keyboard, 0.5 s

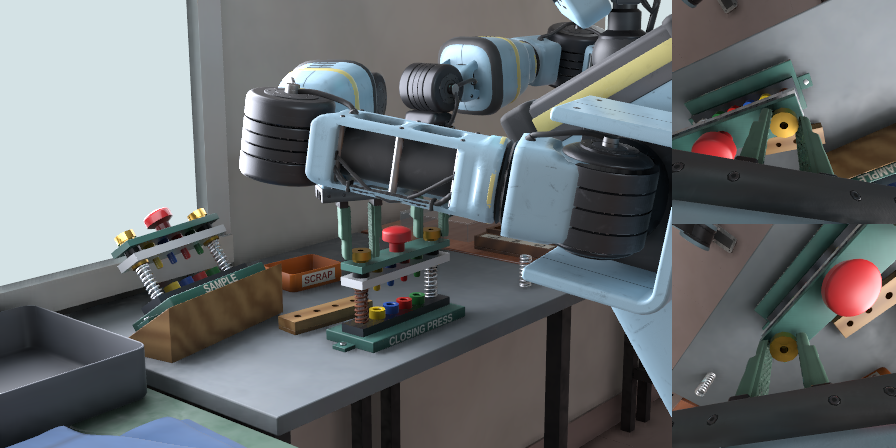R 132 384 1575, -1 100 -2, -98 -1 -20, 27. L 26 383 1460, 2 100 0, -98 2 -21, 27. Base. Camera 518, 0 23 97, 100 2 0

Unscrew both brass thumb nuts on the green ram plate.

R> q51 j1 x27 L> k1 q51 x27
